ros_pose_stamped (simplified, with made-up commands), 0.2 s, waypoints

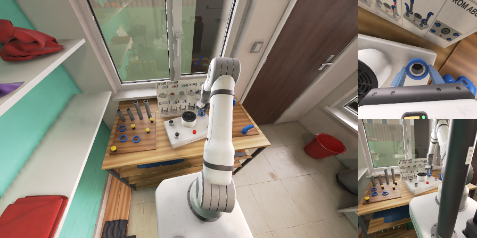R 621 -182 103, 1 0 -100, 45 -89 0, 57. Base. Head -12 49. Camera 0 134 790, 65 -13 -75, -20 -98 0
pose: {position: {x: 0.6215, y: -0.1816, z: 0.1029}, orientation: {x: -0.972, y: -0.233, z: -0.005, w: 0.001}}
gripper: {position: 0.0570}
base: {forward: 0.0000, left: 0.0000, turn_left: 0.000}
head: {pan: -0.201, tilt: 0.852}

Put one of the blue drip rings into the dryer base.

pose: {position: {x: 0.6216, y: -0.1816, z: 0.0966}, orientation: {x: -0.972, y: -0.233, z: -0.005, w: 0.001}}
gripper: {position: 0.0461}
base: {forward: 0.0002, left: 0.0000, turn_left: 0.000}
head: {pan: -0.186, tilt: 0.846}
